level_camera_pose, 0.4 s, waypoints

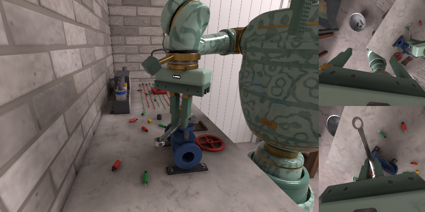R 47 167 349, 0 100 0, -83 0 56, 14. L 199 -22 173, 0 100 0, -48 0 87, 110. Base. Camera 334, 0 35 94, 100 0 0
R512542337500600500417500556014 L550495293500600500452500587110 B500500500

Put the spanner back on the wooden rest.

R512541335499600499413500549000 L550495294500600500452500587110
